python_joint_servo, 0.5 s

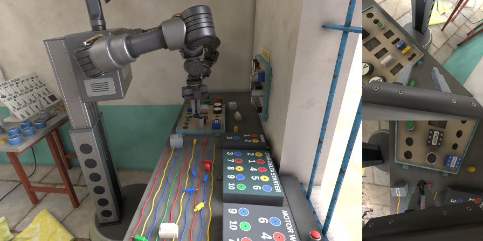R joints 104 17 -113 118 -67 3 -90, 440 -129 146, 0 0 -100, 99 15 0, 11. L joints 102 20 -136 67 -76 56 144, 510 288 147, -54 -17 -83, -30 95 0, 49. Torso joints 755. Base. Camera 313 -1071 555, 5 90 -43, 99 -10 -8
right.servo_j([1.822, 0.303, -1.979, 2.062, -1.172, 0.060, -1.571])
right.gripper.move(0.011)
left.servo_j([1.782, 0.352, -2.381, 1.176, -1.320, 0.979, 2.508])
left.gripper.move(0.049)
torso.move(0.755)
base.move(0.000, 0.000, 0.000)

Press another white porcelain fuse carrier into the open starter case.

right.servo_j([1.815, 0.295, -1.971, 2.062, -1.177, 0.058, -1.483])
right.gripper.move(0.000)
left.servo_j([1.783, 0.358, -2.331, 1.197, -1.301, 0.922, 2.552])
left.gripper.move(0.062)
